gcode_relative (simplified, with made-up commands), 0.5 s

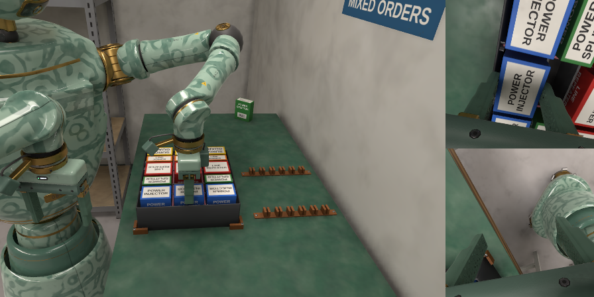R 382 -60 127, 1 0 -100, -76 -64 0, 86. L 450 202 89, 0 0 -100, -77 64 0, 49. Base. Camera 910 -203 558, -58 65 -49, 73 68 5

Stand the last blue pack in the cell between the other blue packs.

T2 G91 G1 X0.0 Y-0.5 Z-2.7 A0.0 B0.0 C0.0 S44.3
